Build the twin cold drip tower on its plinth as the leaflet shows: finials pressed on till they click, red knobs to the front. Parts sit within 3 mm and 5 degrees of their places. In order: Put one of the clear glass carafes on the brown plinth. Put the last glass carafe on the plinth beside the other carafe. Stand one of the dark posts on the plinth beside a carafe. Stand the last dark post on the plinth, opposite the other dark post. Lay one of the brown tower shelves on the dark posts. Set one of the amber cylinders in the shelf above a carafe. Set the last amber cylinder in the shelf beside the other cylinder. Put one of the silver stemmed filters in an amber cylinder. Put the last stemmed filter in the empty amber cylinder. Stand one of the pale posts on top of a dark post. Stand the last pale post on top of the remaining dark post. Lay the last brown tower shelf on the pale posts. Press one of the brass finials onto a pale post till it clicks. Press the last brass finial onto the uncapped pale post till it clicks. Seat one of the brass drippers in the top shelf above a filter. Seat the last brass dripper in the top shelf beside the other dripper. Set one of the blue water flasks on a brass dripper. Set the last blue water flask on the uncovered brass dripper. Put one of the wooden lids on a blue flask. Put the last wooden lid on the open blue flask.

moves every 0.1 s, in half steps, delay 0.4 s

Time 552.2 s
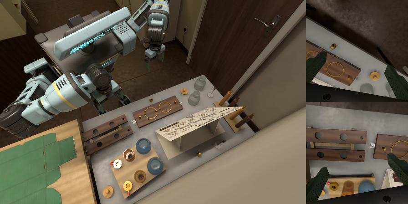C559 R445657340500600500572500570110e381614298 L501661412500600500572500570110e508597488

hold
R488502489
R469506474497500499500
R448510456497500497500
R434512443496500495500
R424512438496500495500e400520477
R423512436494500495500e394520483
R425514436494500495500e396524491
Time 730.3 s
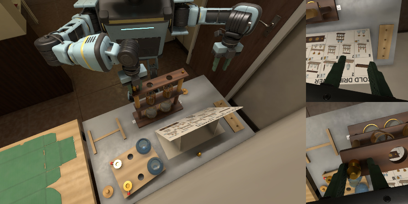C559 R478636347500600499590500544038e402590362 L579629373502598482599500510042e620600442

R428450506496508499500e435470521 L512502492508446544500
R408466506495510497500 L512502492508448544500
R396482508497512497500 L514504491508448544500
R394490509495512497500 L515500489508446544500
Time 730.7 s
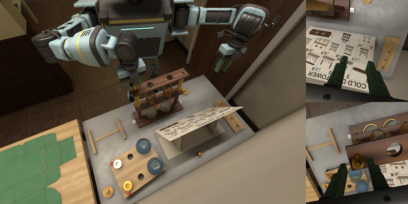C559 R475626347500600499590500543038e398584364 L582630372482597485589522540036e620602448

R396504508496512499500 L517502488507446542500
R396512508496512499500e408516548 L517500488507448542500
R396518508496512499500e412518553 L517500488508448544500
R396518508496512499500e414524559 L519500488508448544500
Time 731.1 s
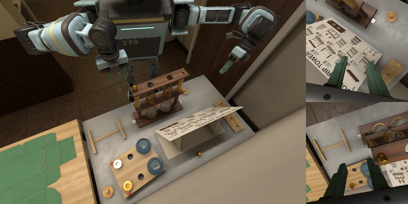C559 R455619348502600496593500536038e378584370 L585631370459589478555543572036e621604455

R397518507496510499500e419526563 L521500487508448544500
R397520507494512500500e424528570 L520500485508448544500
R398520509494512500500e431526574 L523500486507448542500
R396520510496512501500 L523500486507448542500
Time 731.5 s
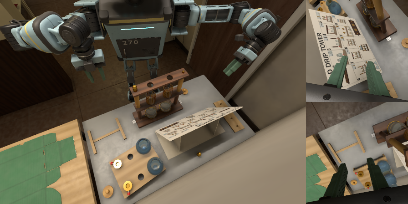C559 R432622350502600491596500527038e358588382 L588631367444574464507548587036e621605464

R394518509496512501500 L525500486508446544500e494508540
R399518507496510499500 L525502486508446544500
R416514508496508499500 L527500487508448544500
R437512505496508501500 L526502490508452539500
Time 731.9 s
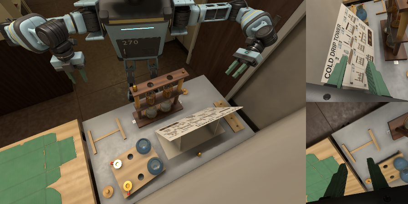C559 R410626352502599487598500519038e343595398 L593631364441558444458537583036e619606472

R467506502 L517502493505470523500
L505500496501490508500
R500500500
hold
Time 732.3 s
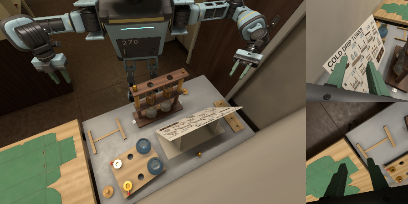C559 R390629353502599484599500512038e334600413 L599631361450544425421513560036e618606480

R500500500
B499503497
B498509493
B496516488
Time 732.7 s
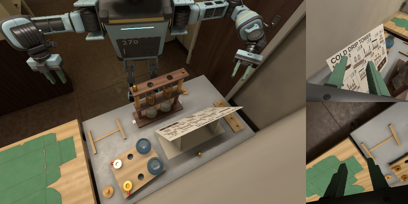C559 R388630353501599483599501510038e334600414 L600631360454542422415506553036e617606480

R505498503500500500500 B495522483
B494528479
B493532476
B493533474
